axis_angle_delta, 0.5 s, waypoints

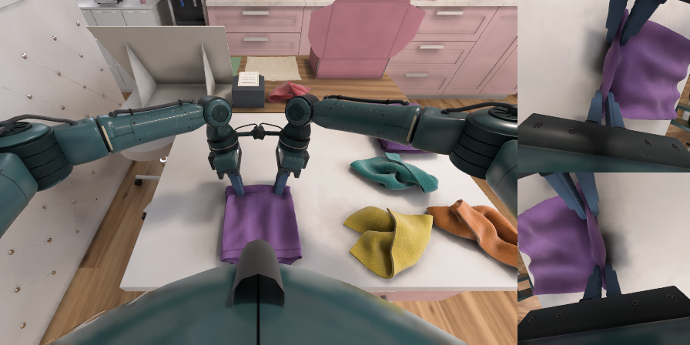R 463 -52 820, -27 21 -94, 96 1 -27, 9. L 461 49 819, -27 -22 -94, -96 0 28, 8. Base. Head 0 49. Camera 107 0 1288, 66 0 -75, 0 -100 0

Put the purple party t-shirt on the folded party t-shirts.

right position: -0.2 -0.1 1.3; rotation: 0.28 -0.95 0.16 0.1; gripper: 0.8
left position: -0.2 0.1 1.3; rotation: 0.96 0.12 -0.25 0.4; gripper: 0.5
base: 0.0 0.0 0.0
